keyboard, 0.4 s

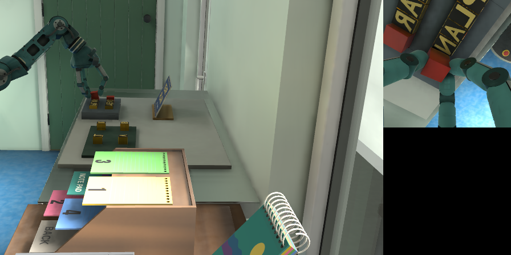R -330 447 1620, 14 99 0, -99 14 -10, 19, tips 0 -32 152, 9 5 154, -10 6 153. Camera 517, 2 33 95, 100 -5 0

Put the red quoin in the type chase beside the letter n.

> a3 f6 l1 x15
